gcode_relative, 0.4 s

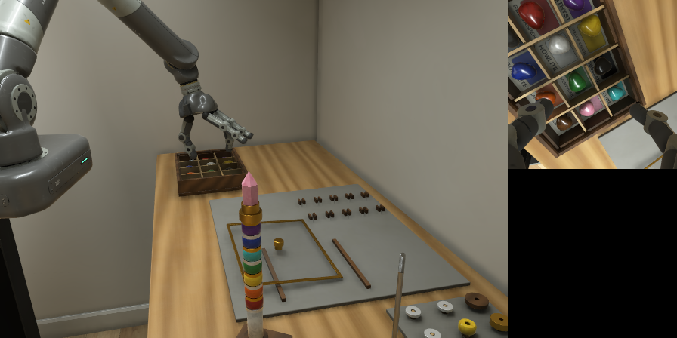R 389 459 110, 24 -7 -97, 93 -27 25, 100, tips 0 -63 176, 30 123 159, 0 60 178, -30 125 156. Base. Camera 555 -752 486, -3 94 -35, 100 2 -3

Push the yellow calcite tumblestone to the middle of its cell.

G91 G1 X6.7 Y13.5 Z-2.6 A0.5 B0.7 C-26.7 S100.0
